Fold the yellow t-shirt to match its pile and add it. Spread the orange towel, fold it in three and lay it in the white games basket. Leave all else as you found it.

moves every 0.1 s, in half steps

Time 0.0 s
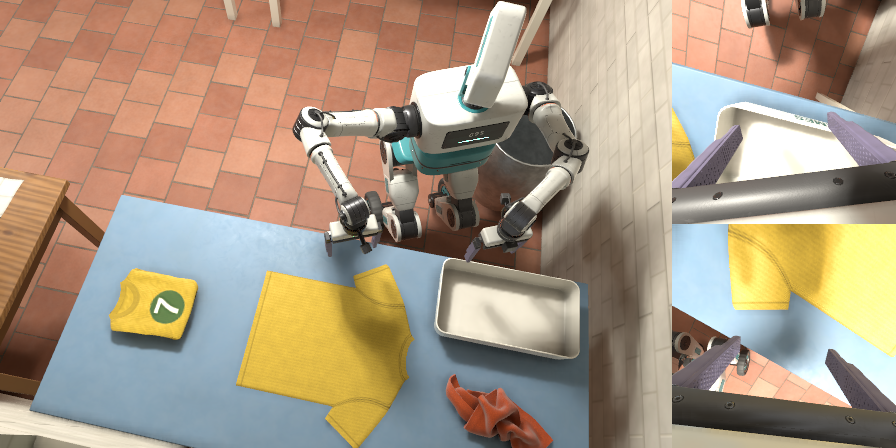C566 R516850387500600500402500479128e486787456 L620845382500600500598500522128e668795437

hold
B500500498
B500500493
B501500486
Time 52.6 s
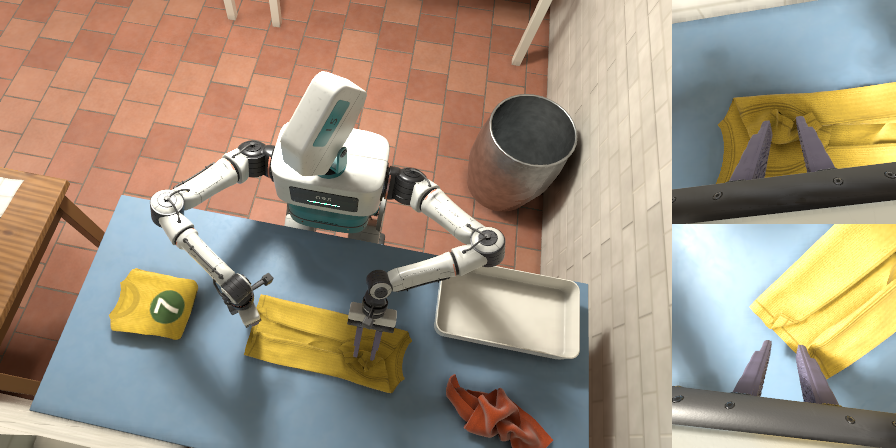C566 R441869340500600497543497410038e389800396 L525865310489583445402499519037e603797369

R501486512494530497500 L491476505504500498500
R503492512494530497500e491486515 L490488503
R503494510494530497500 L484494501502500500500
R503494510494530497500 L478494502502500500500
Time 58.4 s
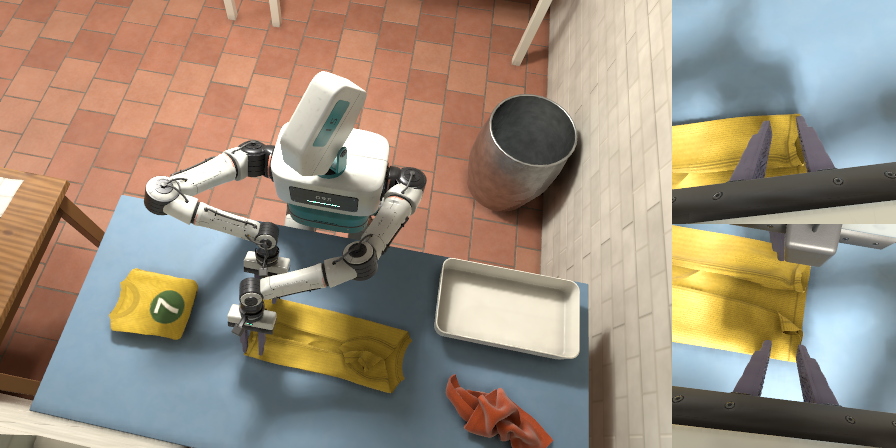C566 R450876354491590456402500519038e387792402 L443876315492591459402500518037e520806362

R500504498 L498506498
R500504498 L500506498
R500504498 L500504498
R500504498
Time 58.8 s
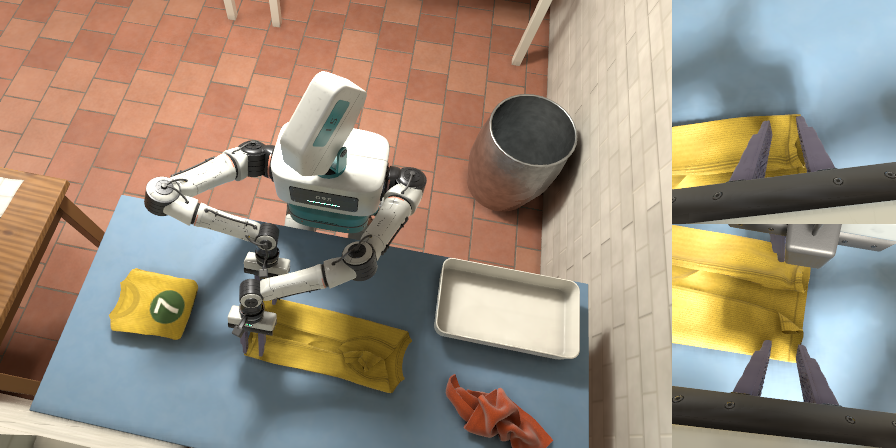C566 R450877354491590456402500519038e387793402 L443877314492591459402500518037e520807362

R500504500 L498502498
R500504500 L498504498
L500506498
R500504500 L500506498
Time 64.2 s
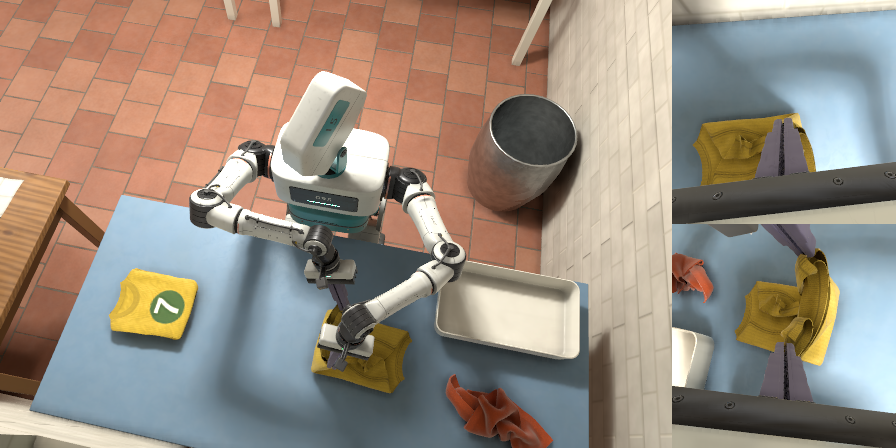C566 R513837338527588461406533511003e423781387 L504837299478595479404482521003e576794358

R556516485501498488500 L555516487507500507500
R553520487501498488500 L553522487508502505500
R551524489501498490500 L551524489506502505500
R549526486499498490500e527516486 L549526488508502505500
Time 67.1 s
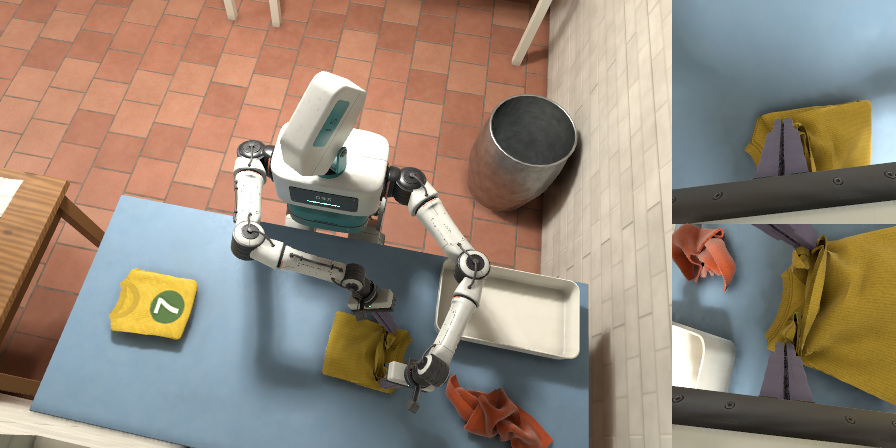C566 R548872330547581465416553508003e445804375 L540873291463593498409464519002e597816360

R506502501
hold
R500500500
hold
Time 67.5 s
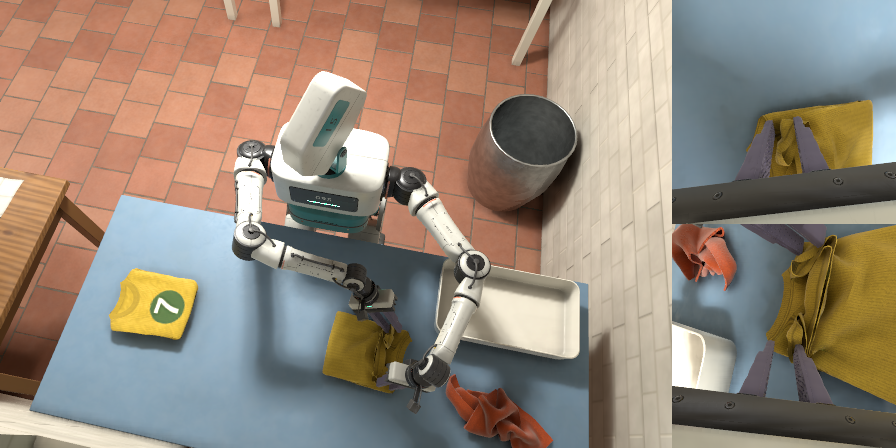C566 R549872331547581465416553508030e446804375 L540873291463593498409464519029e597816360

hold
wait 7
R500494500 L502494500
R500488502 L504484498
R498476504 L506470499
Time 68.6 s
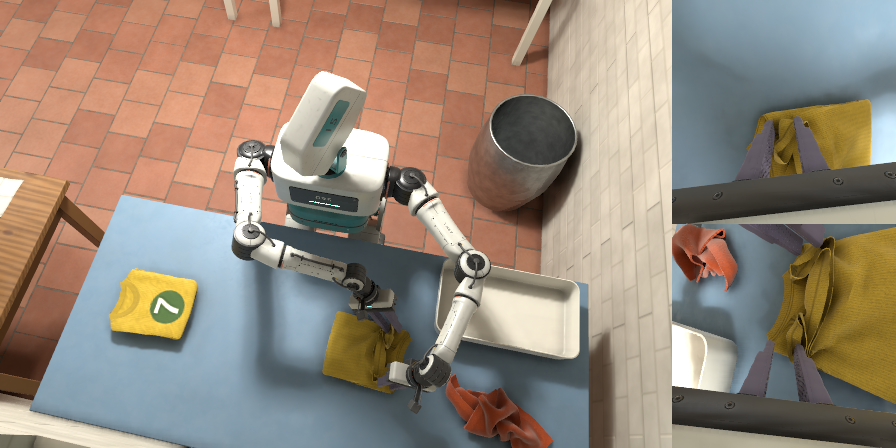C566 R549871330547581465416553508030e446804375 L541872291463593498409464519029e597815360

R498466504 L504460498
R493462505 L502460498500500498500
R489466505 L500468500500500496500
R486476503502500504500 L492480503501500492500
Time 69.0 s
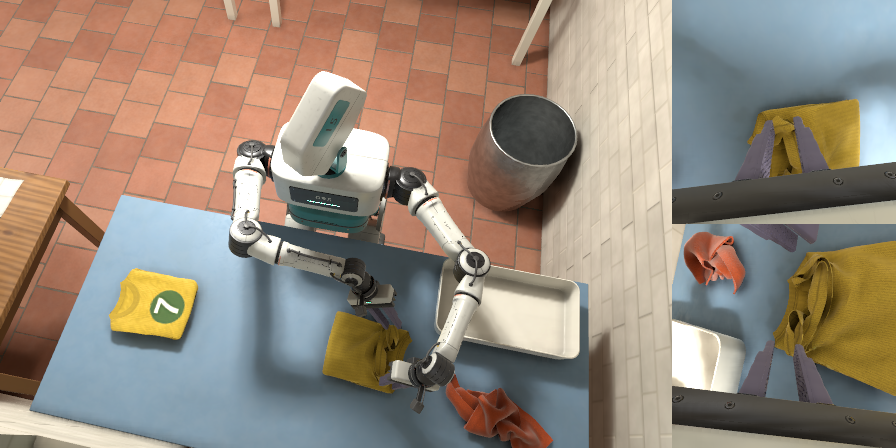C566 R547863332547581464416553508030e444801376 L541863291465594498408466519029e595812360

R480486504505502509500e499482506 L479488506501498490500
R471494505505502511500e497480506 L465492511501500488500
R463496507505502513500 L455492512501500486500
R455496508505504513500 L447494513501500486500
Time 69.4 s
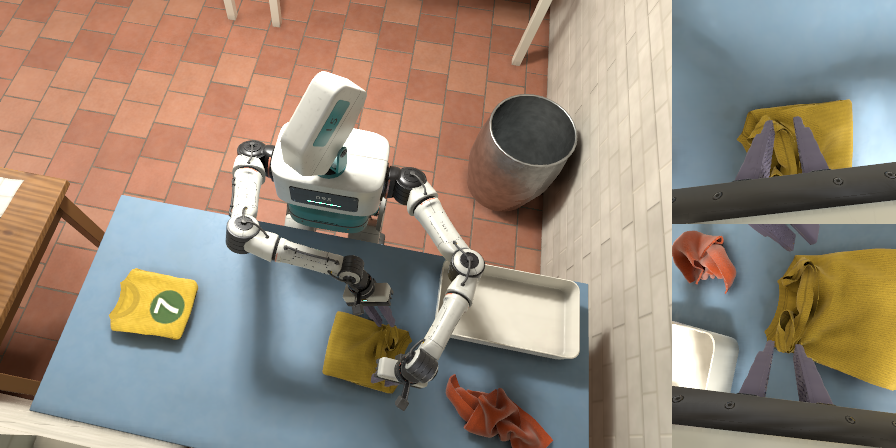C566 R541861333540585467412546511030e442797377 L534861292473596499405474519029e590808358

R451498510505504513500 L442498515501500488500
R447498509507504515500 L440498517501500488500
R447498509507504515500 L440498517501500488500
R449500509505504513500 L446498515499500488500
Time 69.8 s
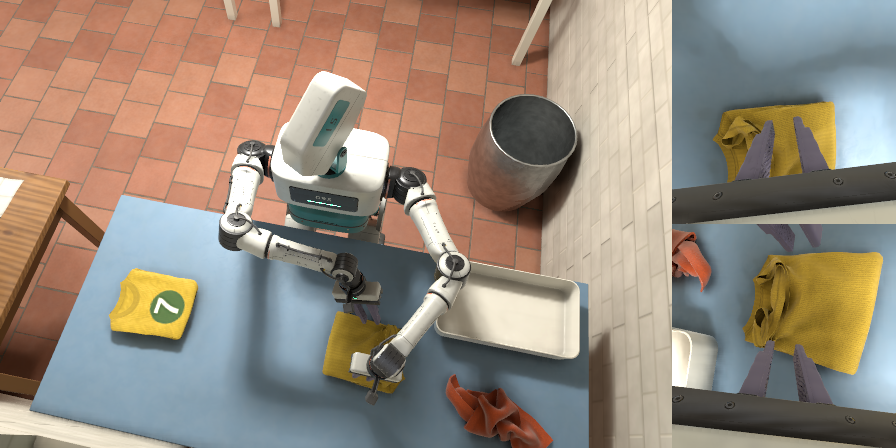C566 R531861334532590469409538515030e438794378 L523860296481598499403482518029e579805355

R453502510505502513500 L453502512499500486500
R455504510505502513500e487486507 L455504512499500486500
R457506508503500512500e489484507 L455508512499500488500
R457508508503500514500 L455510512499500488500
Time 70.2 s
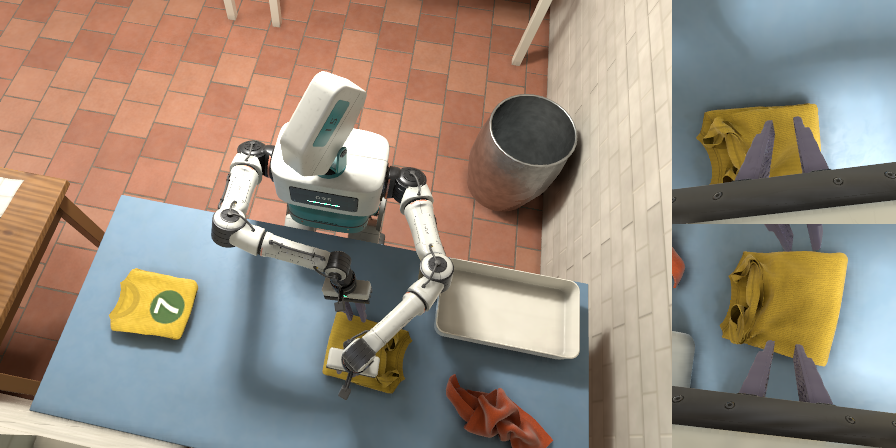C566 R521861336523593471406529518030e434791379 L512861298492600499402492518029e568803353

R459512510503500514500 L457514512499500488500
R459516510503500512500 L457518512499500488500
R459518508503500512500 L457520510501500488500
R463518509503500510500 L461520508501500488500
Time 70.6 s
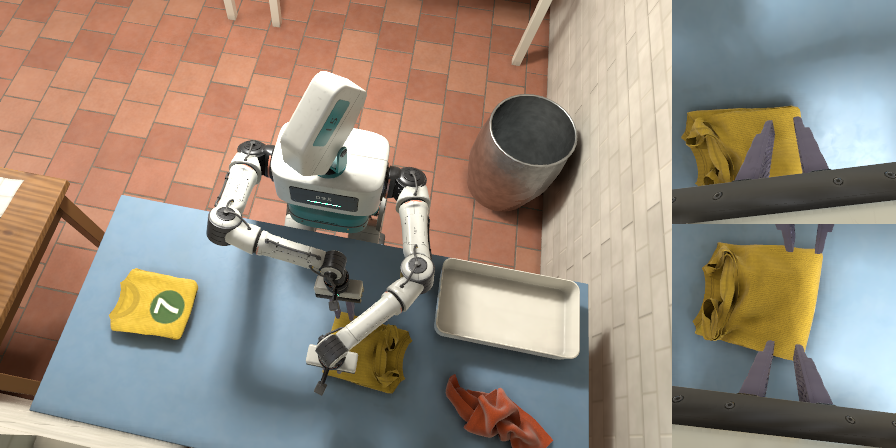C566 R512864339514595473404519518030e431791380 L503864301501600499402501518029e555804352

R469516509501500508500 L467518509499500490500
R477512506501500506500 L477512506499500492500
R488506503501500506500 L488506503
R496504502 L494502501
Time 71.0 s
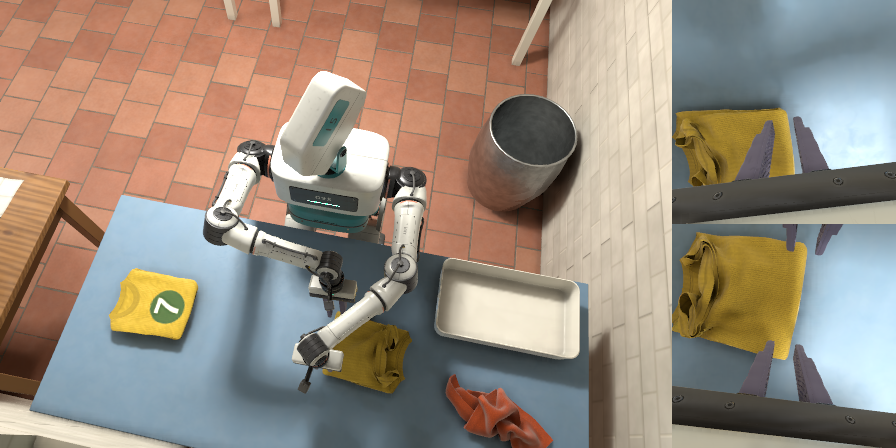C566 R506867340508596474403513518030e430791380 L496868302508600499402509518029e547805353

hold
R500500500
L500500500
R500500500
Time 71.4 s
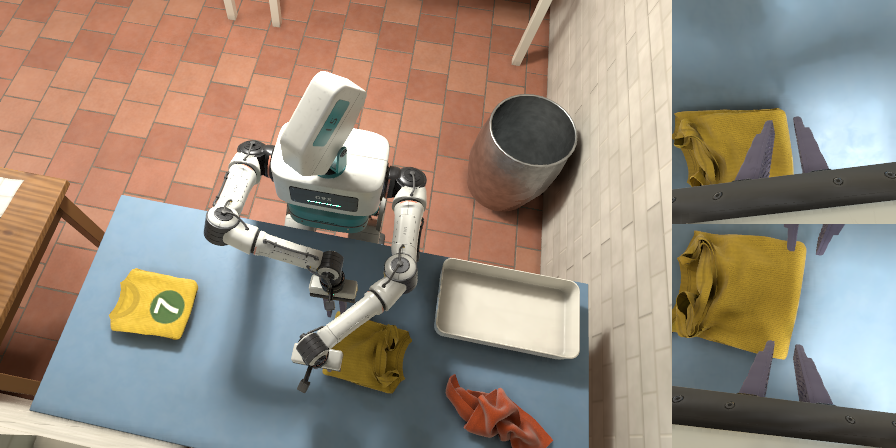C566 R505867340507596474402512518030e430791380 L496868303508600499402508518029e547805353

R500502500 L500504500
R502506502 L500508500
R502514502502500502500 L502512498
R504518502 L504518498
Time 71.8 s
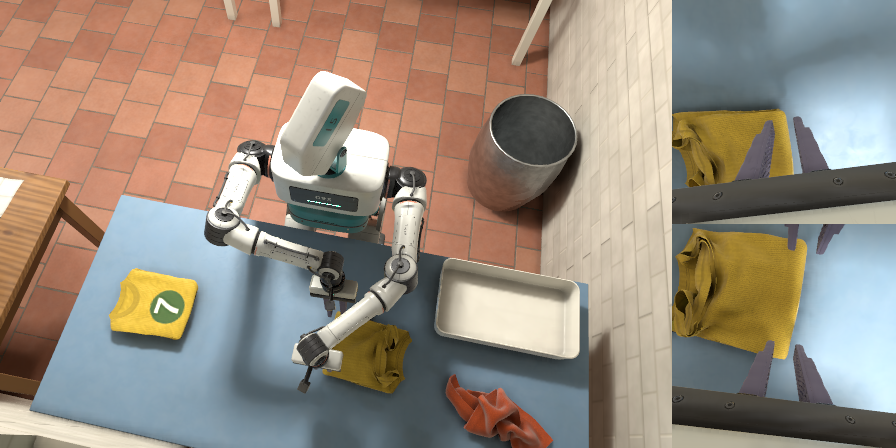C566 R506869341506597475402511518030e431791380 L496869302508600499402508518029e547806353

R506522505502500502500 L506524501
R506524505502500504500e516502497 L504526500500500502500
R506522505502500504500 L504524498
R504518504502500504503 L504520498500500500503
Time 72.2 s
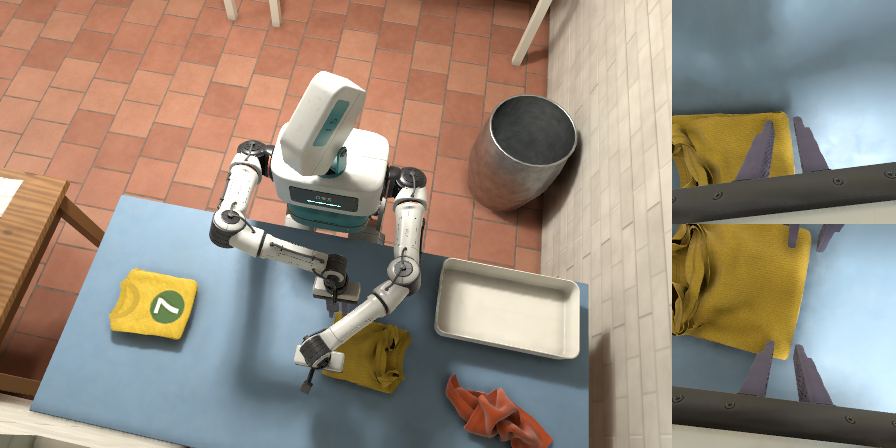C566 R507874341504597476402508518030e434793379 L497874302507600499402507518029e549808352

R502514502 L502514500
R502510502 L500508500
hold
hold
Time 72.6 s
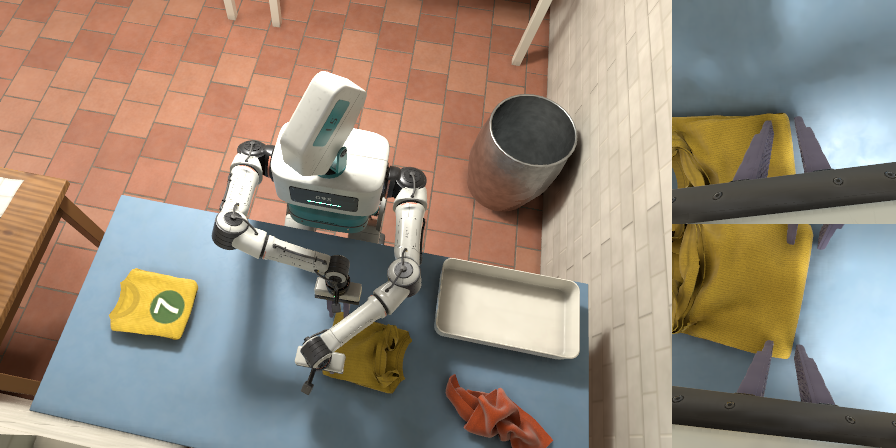C566 R507876342503597477402507518033e435794378 L497877302508600499402508518032e550809352

L500500500
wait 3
L500502500
R500504498 L500504500
R500506498 L500506500
R500506498 L502506500
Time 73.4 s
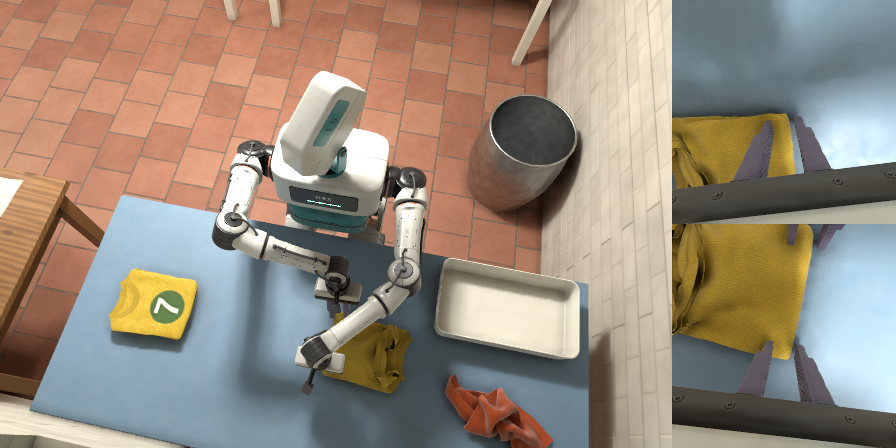C566 R507877342503597477402507518033e435794378 L497877302508600499402508518032e550809351

R500506498 L502508500
R500506498 L500508500
R500506498 L500508500
R500506498 L500506500
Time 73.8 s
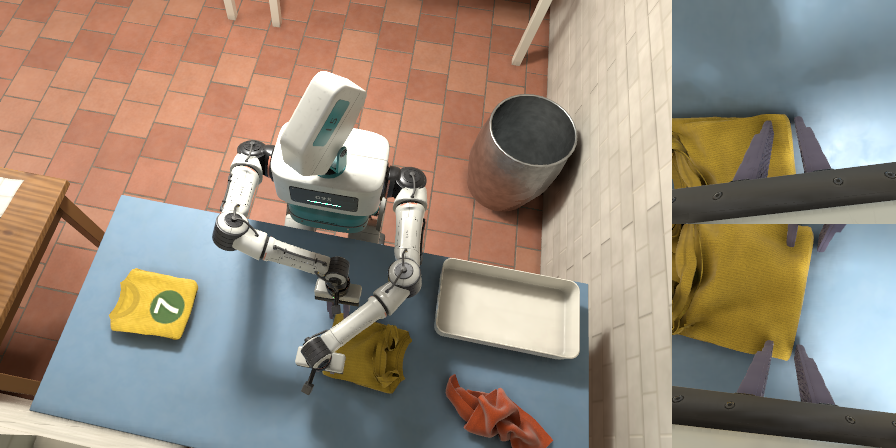C566 R507878341503597477402507518033e435795378 L497879302508600499402508518032e550810351

R500506500 L500506500
R500506500 L500506500500500502500
hold
R500506498
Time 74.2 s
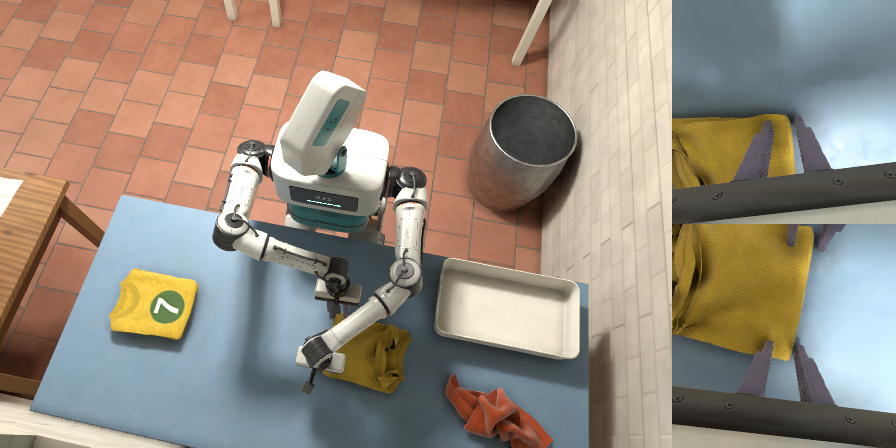C566 R507878341503597476402508518033e435795378 L497879302507600498402507518032e550810351

R500506498500500500495 L500506500500500500495
L502506498
R502504498502500500490 L504506498500502500490
R504506498
R504506498500500502485 L502506500502500502494
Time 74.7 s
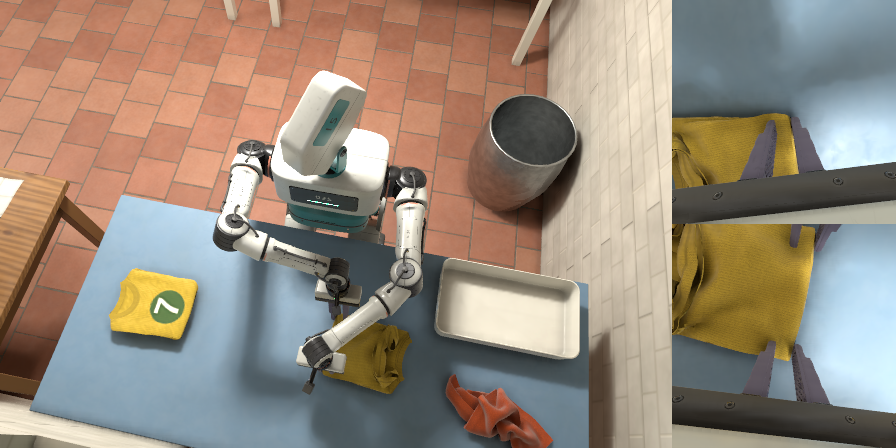C566 R508878341504597477402508518023e436795378 L498879302508600498402508519023e551810351

R502506500 L504506498
R502506500500500500494 L504506498500500500495
R502506500502500500500 L504508498500500500500
R502506500502500502493 L502508498500500500493
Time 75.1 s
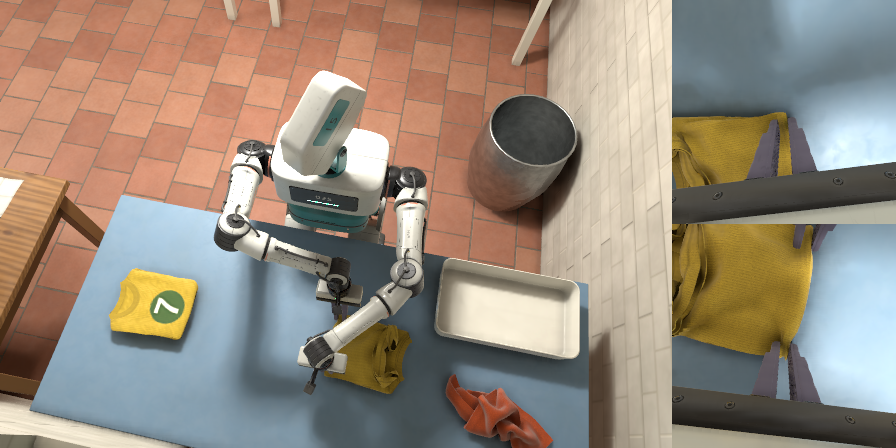C566 R508878341503597476402508519013e436795378 L499879302507600498402508519014e552810351

R504508498502500502493 L504508498500500500493
L502508498
R502506500 L502508498
R502506500500500500500 L502508498
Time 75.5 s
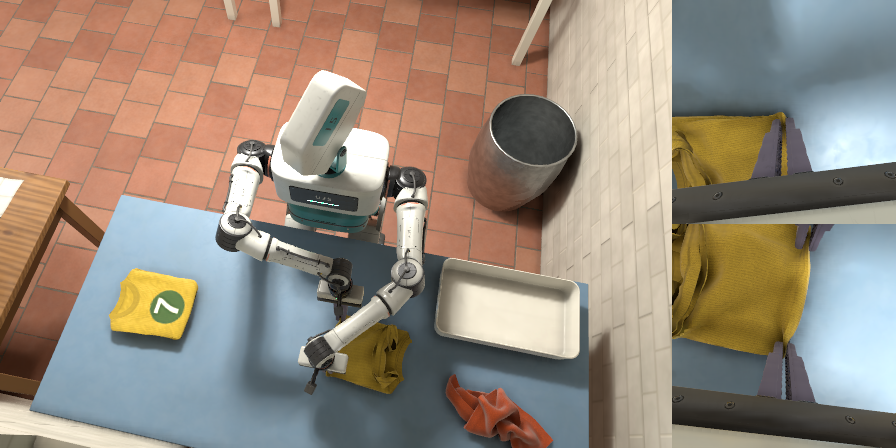C566 R509878341503597477402507519006e437796377 L499879302507600498402508519007e552810351

R502508500500500500490
R502508500 L502506498
hold
hold
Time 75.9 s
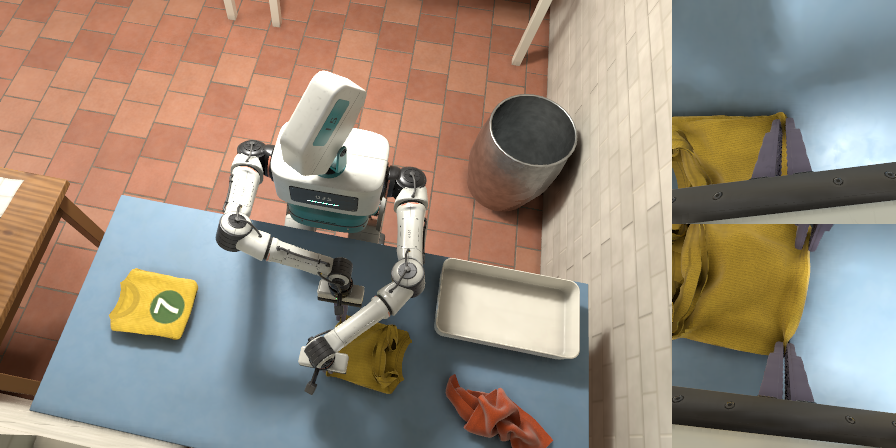C566 R509878341503597476402507519004e437795377 L499879302507600498402508519007e552810351

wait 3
R502504500 L502504498
R504498500 L502498496500500502500
R506488499500500500500 L504486496498500502500
R506476499498500500500 L506474497496500504500
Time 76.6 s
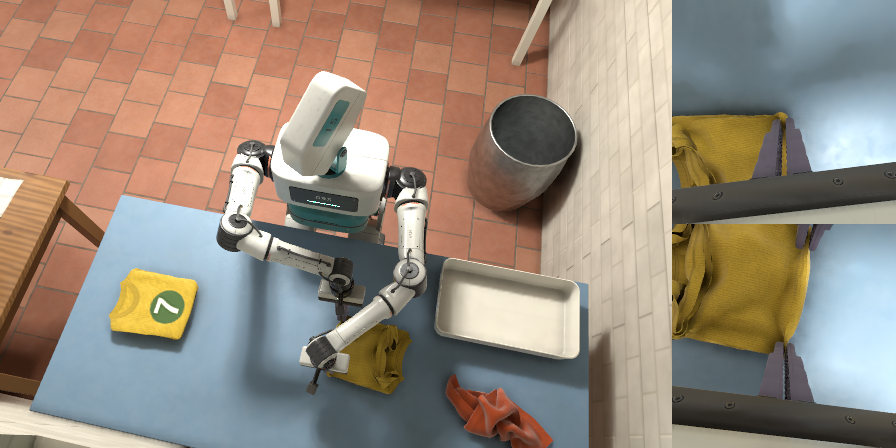C566 R510877340503597476402507519004e438795378 L500876302507600497402507519007e553809351

R506464499498500502500 L506466499496500504500
R508460499496500502500 L508460499496500504500
R508460499 L510458499493500505500
R508460499494500499500 L510460499493500505500
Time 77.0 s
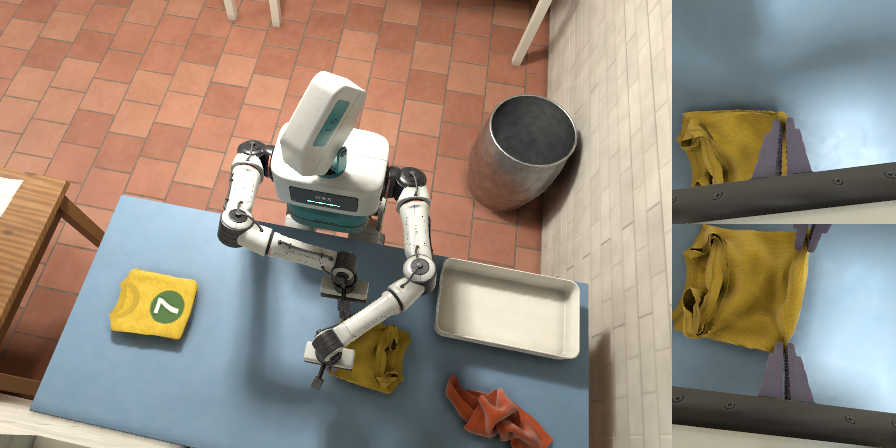C566 R512868340502596473402507518004e439791379 L502868302503600493402504518007e559805352

R510460499492502499500 L510460497495500506500
R508460499494502499500 L510460499495500506500
R510460499494500499500e507474513 L512460499495500506500
R510460499494500499500 L512460499495500506500
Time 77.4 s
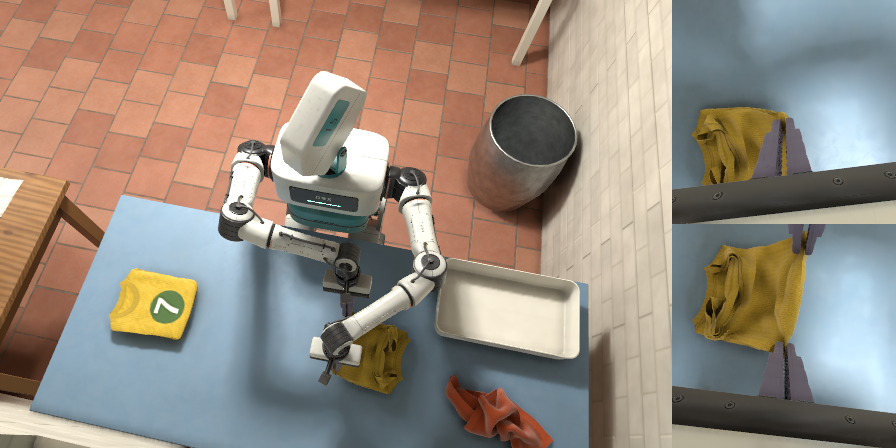C566 R513860340502595469402509519004e440787381 L504860301499599490402501518007e565801353

R510460501492500499500 L514460499495500506500
R510462501492500499500 L514462499493500505500
R508464501494502499500 L514466499495500506500
R508468501496502500500 L512470499496500504500
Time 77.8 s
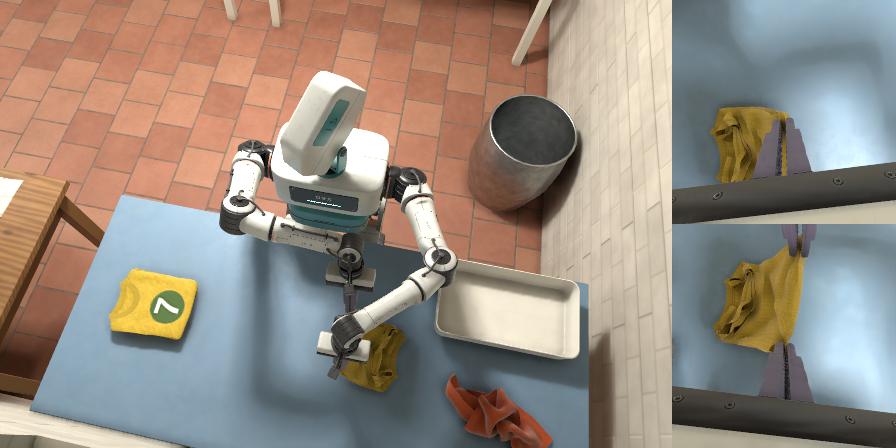C566 R516850340503593464402510519004e441782384 L508851301494599485402497518007e570797355

R506478501496500500500 L508480501498500502500
R502488500 L504488500498500502500
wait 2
L500500500
R500500500
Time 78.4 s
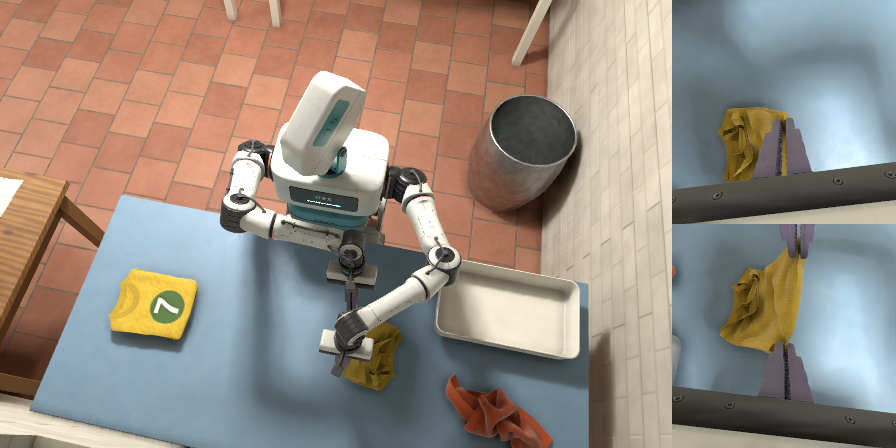C566 R516848340503593462402511519004e442781385 L508848301493598484402496519007e572796356

hold
R500498500 L500498500
R500492500e502488504 L500492500e500490502
R500480500e502476504 L500480500e500478500
R500468500e502466500 L500468500e502468500
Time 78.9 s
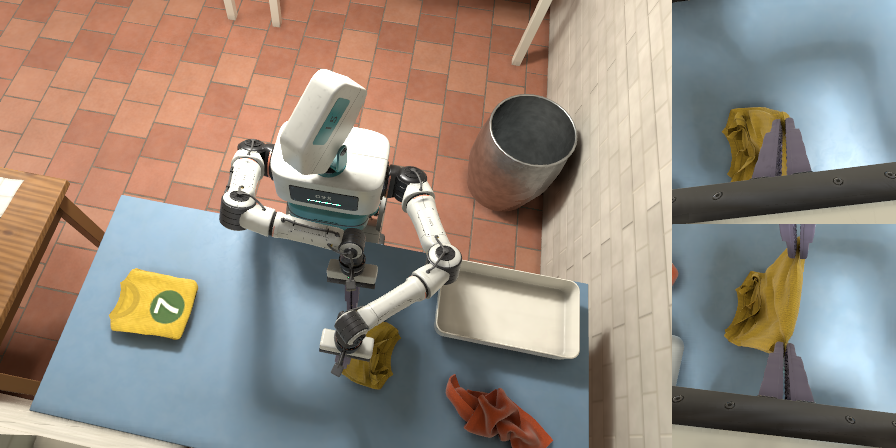C566 R516845340503593462402511519004e442778385 L508845301493598484402496519007e572794356

R500458500e500460500 L500460500e500460500
R500450500e500458502 L500452500e498456502
R500452500e500458502 L500450500e498458502
R500458500e500460500 L500456500e500460500
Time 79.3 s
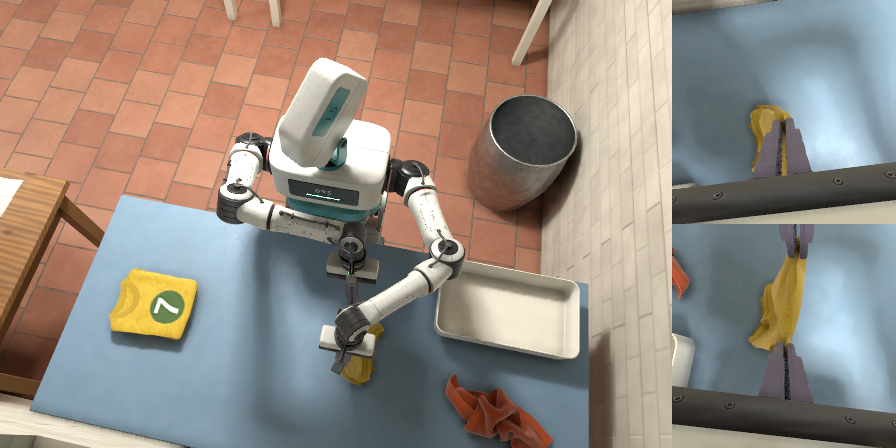C566 R516834340503593462402511519004e442769385 L508834301493598484402496519007e572784356

R500460500e500460500 L500462500e500460500
R500464500e500462500 L500464500e502462500
R500462500e500462500 L500462500e500462500
R500462502e500462500 L500462500e500462500
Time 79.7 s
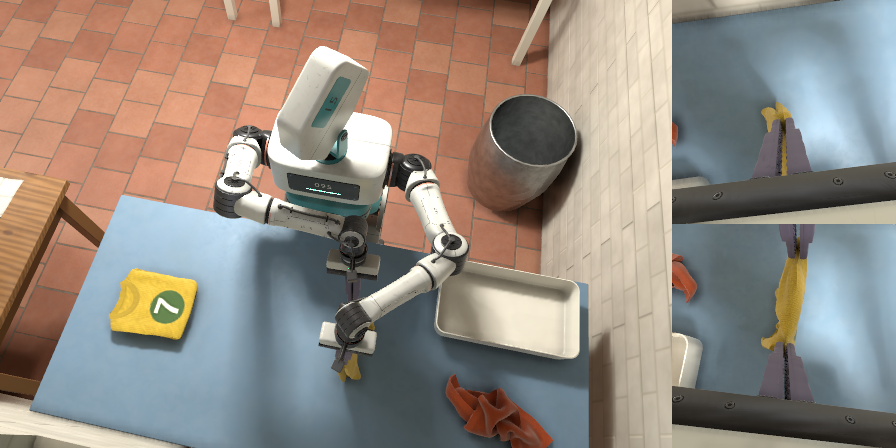C566 R516826340503593462402511519004e442761385 L508826301493598484402496519007e572776356

R500460500e500462500 L500462500e500462500
R500462500e500462500 L500462500e500462500
R500462500e500462500 L500462500e500462500
R500462500e500462500 L500462500e500462500
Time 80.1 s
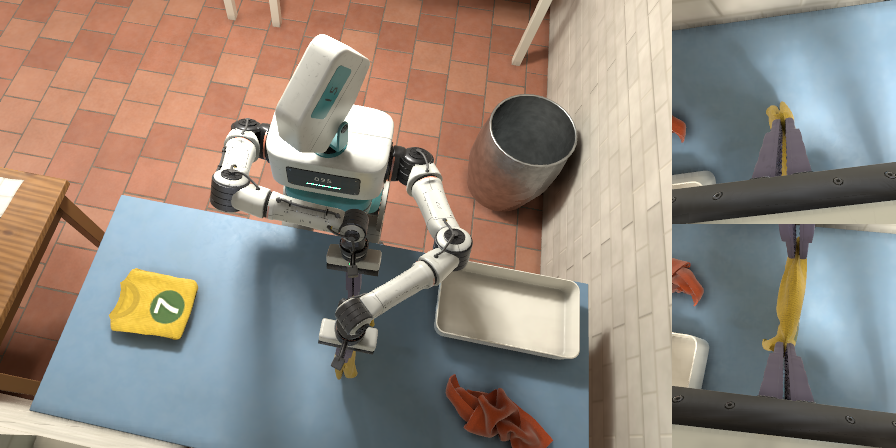C566 R516818340503593462402511519004e442752385 L508819301493598484402496519007e572767356

R500462500e500462500 L500462500e500462500
R500464500e500462500 L500464500e500462500
R500466500e500462500 L500464500e500462500
R500464500e500462500 L500464500e500462500
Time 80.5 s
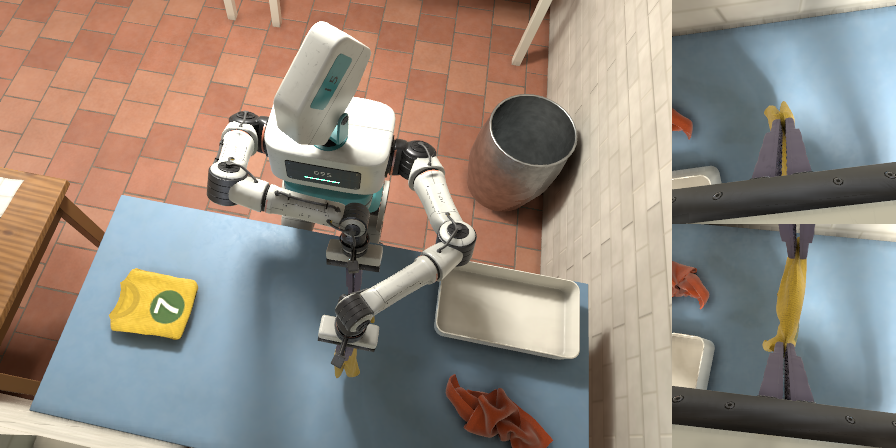C566 R516809340503593462402511519004e442744385 L508809301493598484402496519007e572759356

R500462500e500462500 L500462500e500462500
R500468500e500464498 L500466500e502466498
R500478500e500468496 L500478500e504472498
R500490500 L500492500
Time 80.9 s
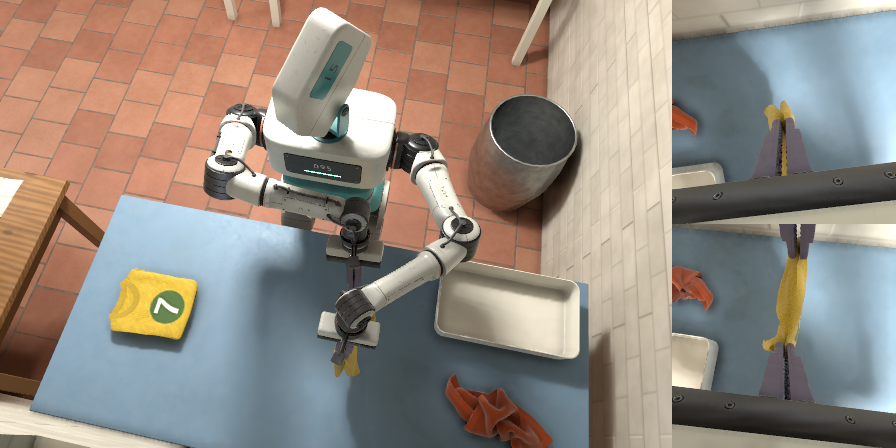C566 R516803340503593462402511519004e442736385 L508803301493598484402496519007e572751356

hold
hold
hold
hold
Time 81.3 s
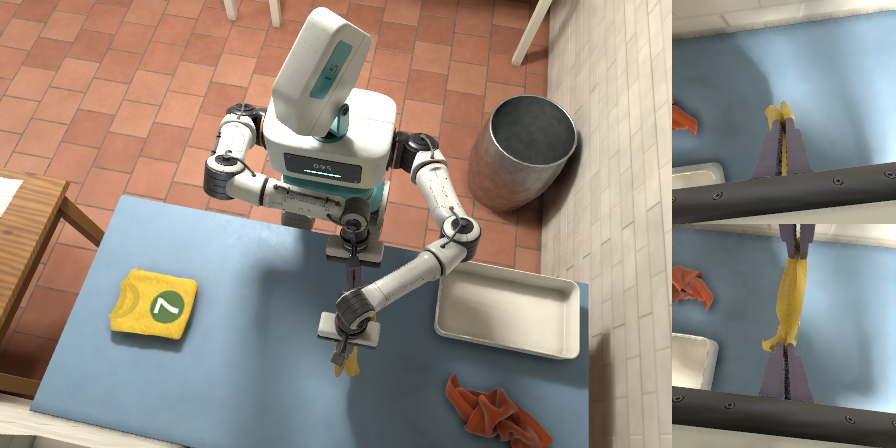C566 R516803340503593462402511519004e442736385 L508803301493598484402496519007e573751356

hold
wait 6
B497500500
B487500500
B474500500
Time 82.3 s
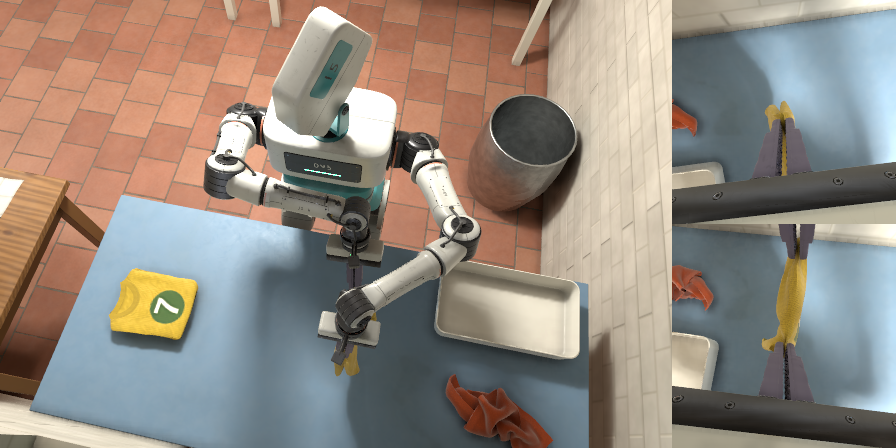C566 R516804341503593463402511519004e442736387 L509804303493599484402496519007e573751358

B461500500
R501496506 B451500500
B443500500
B439500500
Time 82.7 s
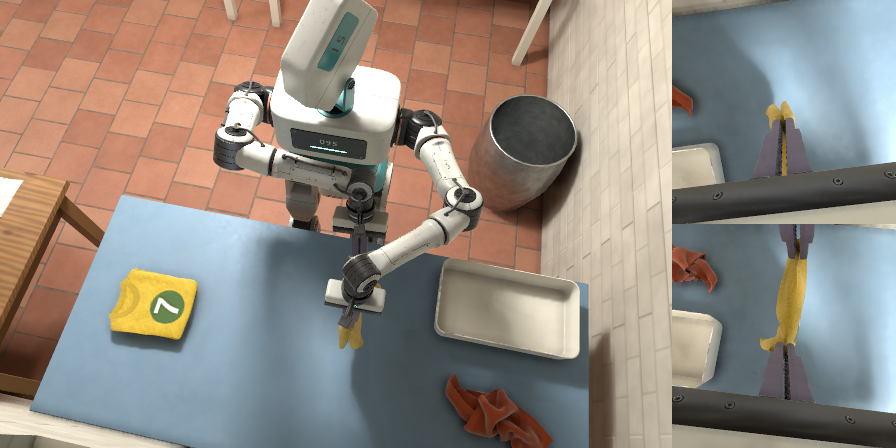C566 R520803362503593462402511519004e446736407 L513804323493599484402496519007e577751378

B439500500
B443500500
B449500500
B457500500
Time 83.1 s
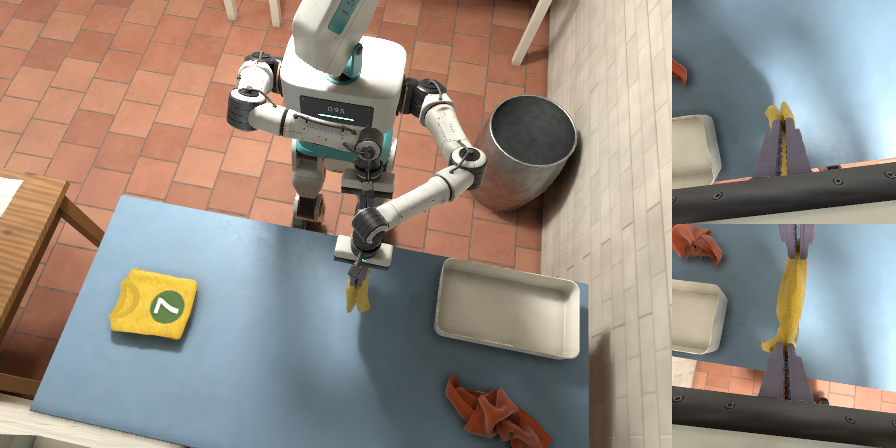C566 R525803388503592462402511519004e451735432 L517803349493598484402496519007e582751403

B468500500
B481500500
B494500499
B501500495
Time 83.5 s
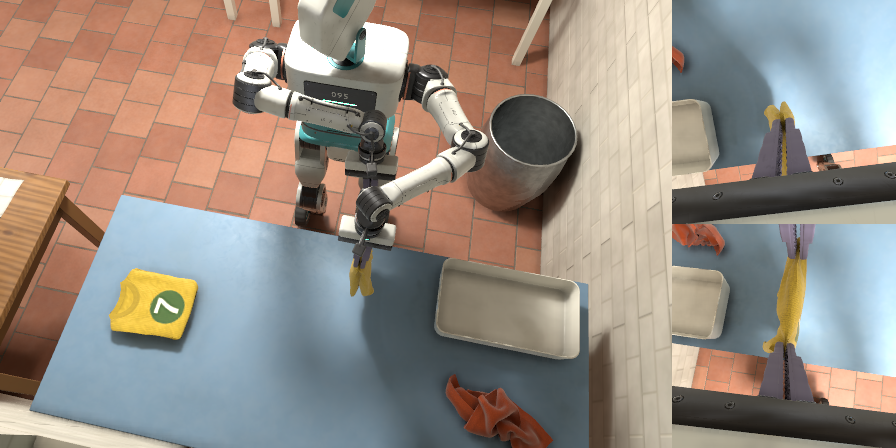C566 R527803397503592462402511519004e453735442 L519803359493598484402496519007e583751413

B502500487
B501500479
L498498502 B500500471
B501500464
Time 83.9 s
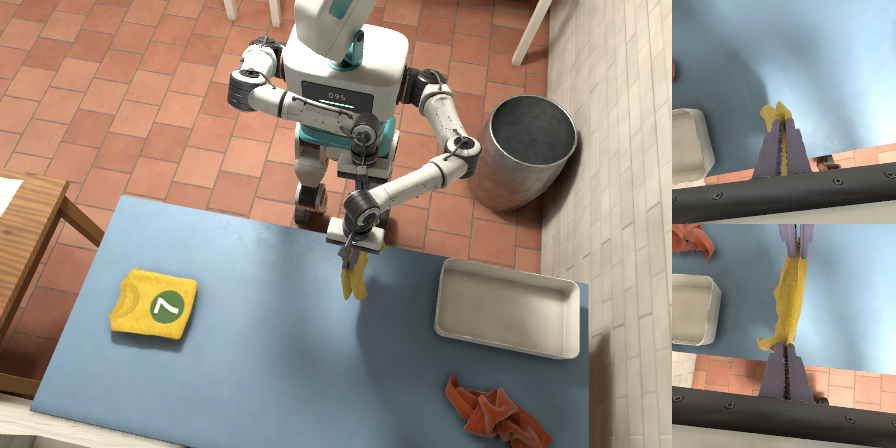C566 R520803396501593462404511524004e449736445 L510803357492598484403496525007e577751408

R498500500 L498500500 B501500456
L498500500 B501500450
B501500444
L498498502 B502500438
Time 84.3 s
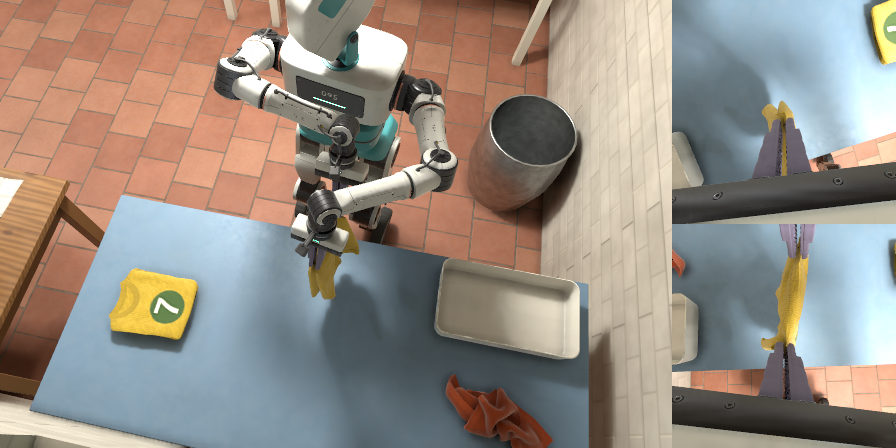C566 R506803395496593462408511536004e440735455 L491803358490598486407496537007e561751399

R498500500 B503500433
R498500500500502500500 L498500500 B503500429
B502499425
B502499422
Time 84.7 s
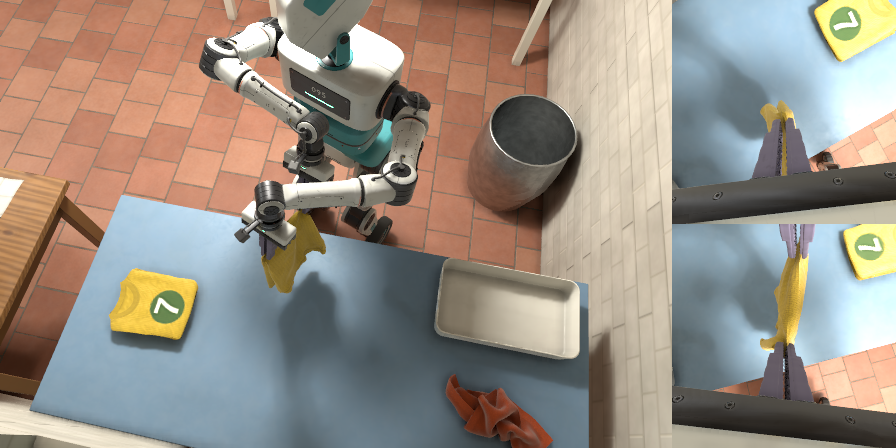C566 R478803399487593465419511558004e430735471 L455803367487599488418496558006e536751390

B503500420
B503500419
R500500500 B503500419
B503500419
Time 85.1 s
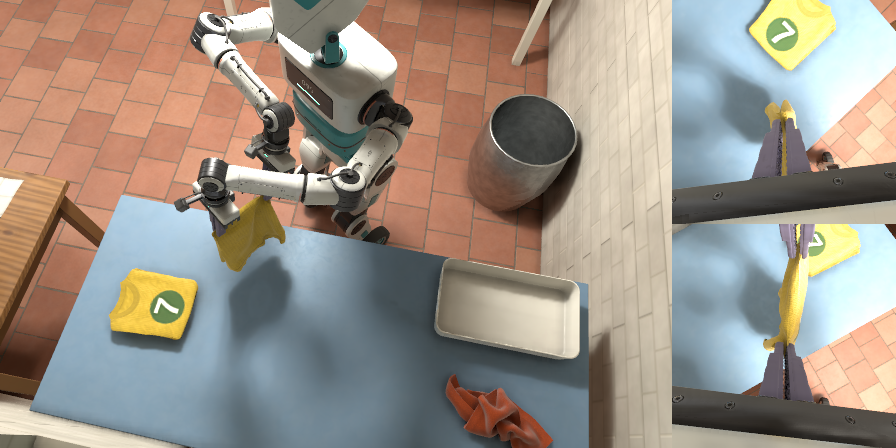C566 R452803409478593469436511576004e423735491 L421803384485599492435496576006e505751387

B503500420
B503500422
L500500500 B502500425
B502500428
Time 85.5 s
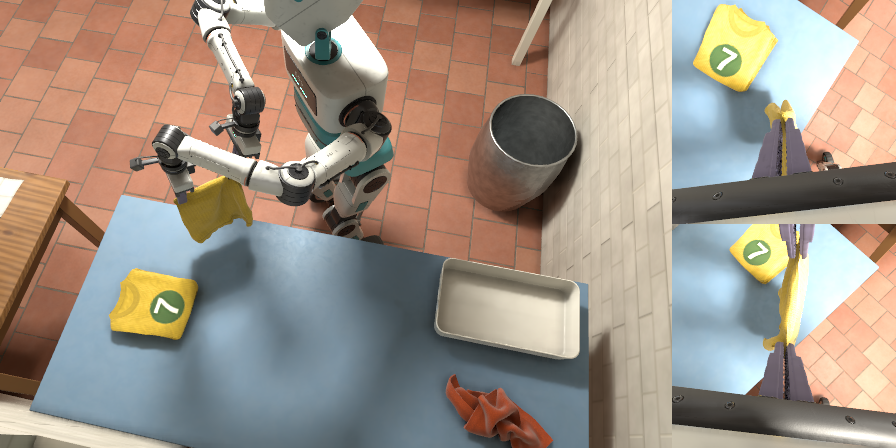C566 R430803426472593475456511589004e421735512 L394803409483599496455496589006e476751391

B502500433
B502500438
B502499443
B502499449
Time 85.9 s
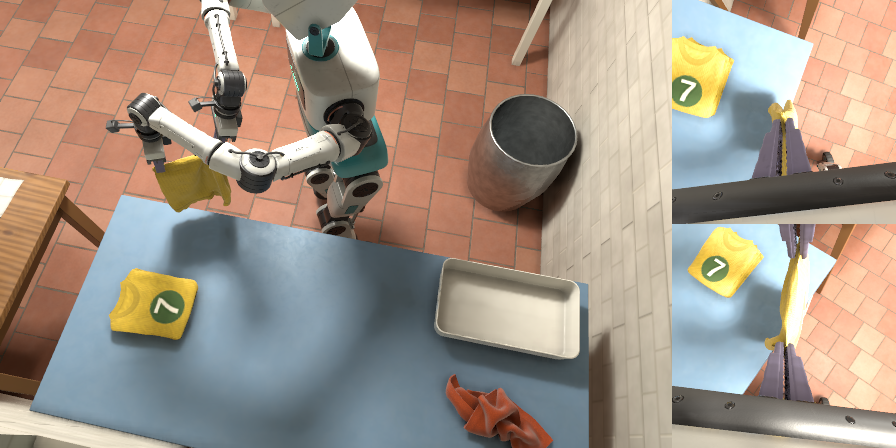C566 R415803442467593481474511596004e423735529 L377803433483599499474496596006e454751399

B502500455
R500500498 L500500498 B501501462
B501500470
B501500478
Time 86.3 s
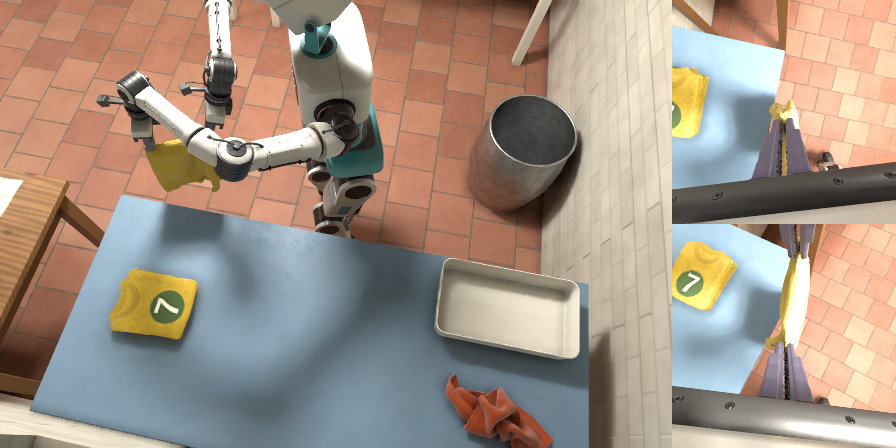C566 R408803454465593485486511598004e427736539 L369803449483598501485496599006e441751406

B501500486
R500500498 L502500496 B500500494
L502500496 B505500499
R502498498 B514500500
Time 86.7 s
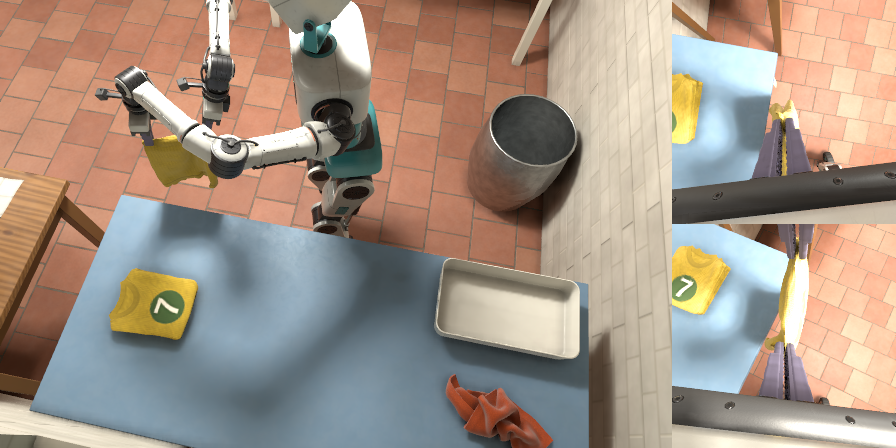C566 R407803456465592486489511599004e427736541 L367803452482598501488496599006e438751407

R498500500 B526500500
B538500500
B548500500
B555500500
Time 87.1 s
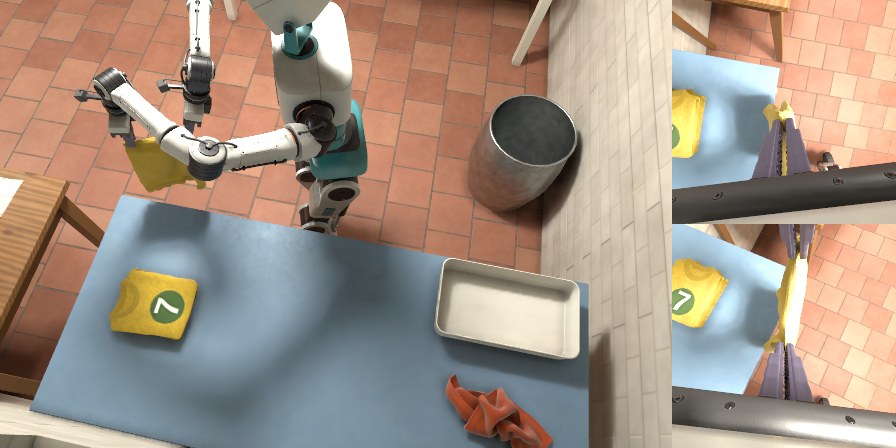C566 R391803454464592486489511599004e411735539 L352803450482598502488496599006e423751406

B560500500
L498500500 B563500500
B564500500
B563500500
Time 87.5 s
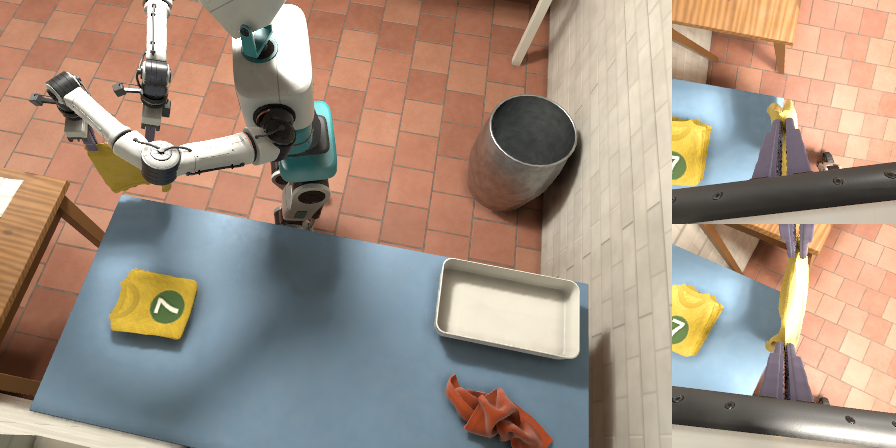C566 R364803451465593486489511599004e384735535 L324803447483598502488496599006e396751402

B559500500
B553500500
B545500500
B536500500
